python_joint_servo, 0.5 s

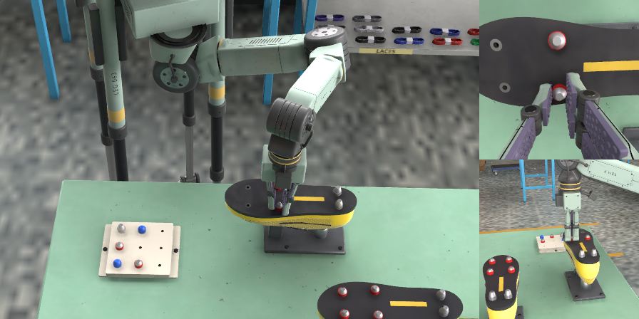R joints -63 106 69 100 69 107 159, 680 76 157, 0 0 -100, 39 92 0, 15. Torso joints 554. Base. Camera 1589 -390 1460, -61 25 -76, 34 94 4
arm.servo_j([-1.093, 1.857, 1.201, 1.749, 1.204, 1.869, 2.772])
arm.gripper.move(0.015)
torso.move(0.554)
base.move(0.000, 0.000, 0.000)

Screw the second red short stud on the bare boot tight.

arm.servo_j([-1.101, 1.877, 1.218, 1.746, 1.189, 1.847, 2.589])
arm.gripper.move(0.030)
